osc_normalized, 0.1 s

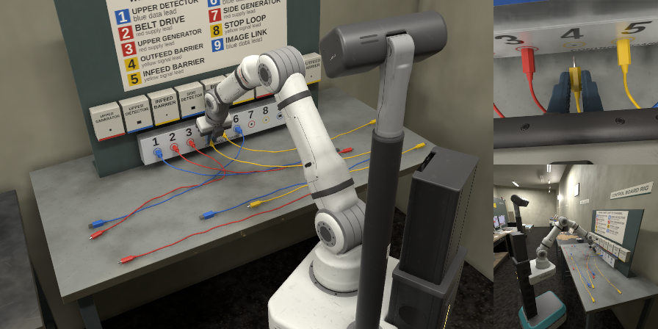R 681 -240 79, 43 -21 -88, -46 -89 -1, 13. Base. Camera -336 871 936, 52 -66 -54, -81 -59 -6

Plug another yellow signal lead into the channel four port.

[0.012, -0.009, 0.001, 0.011, 0.011, 0.000, 1.00, 0.000, 0.000, 0.000]
